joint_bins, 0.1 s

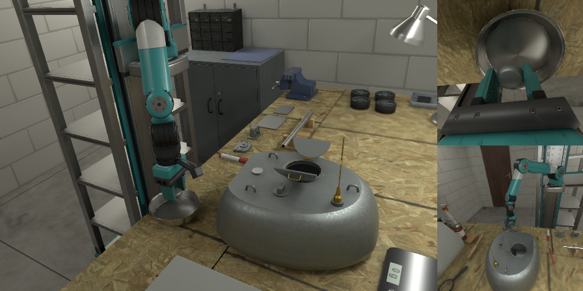R joints 51 68 94 0 18 -55, 528 -464 954, 0 0 -100, 8 -100 0, 43. Torso joints 927. Camera 1098 -1082 1529, -48 74 -47, 86 51 -8

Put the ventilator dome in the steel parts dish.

128 131 124 128 129 128 88 128
